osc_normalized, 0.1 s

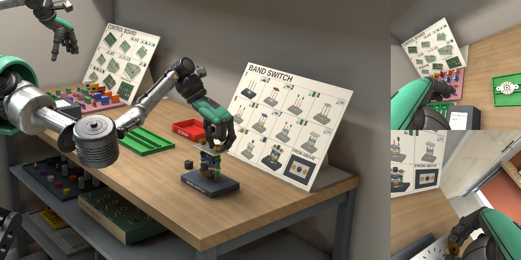R 320 -672 975, 1 0 -100, -2 -100 -1, 17, tips 14 31 125, 23 62 125, 6 64 125, -10 40 66, -21 39 60. L 506 -67 1127, 0 0 -100, -100 0 0, 96, tips 15 12 123, 21 -106 124, 4 -106 125, -13 -107 122, -28 -104 102. Base. Camera -989 -1151 1525, 87 36 -34, 39 -92 1

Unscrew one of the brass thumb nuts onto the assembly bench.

[0.000, 0.000, -0.002, 0.001, 0.004, 0.177, 0.98, 0.004, 0.041, -0.009, -0.003, -0.009, -0.003, 0.000, 0.000, 0.000, 0.000, -0.001, -0.012, -0.003, 0.000, -0.008, 0.000, 0.000, 0.000, 0.000, 0.000, 0.000, -1.00, 0.000, 0.000, 0.000, 0.000, 0.000, 0.000, 0.000, 0.000, 0.000, 0.000, 0.000, 0.000, 0.000, 0.000, 0.000, 0.000, 0.000, 0.000]
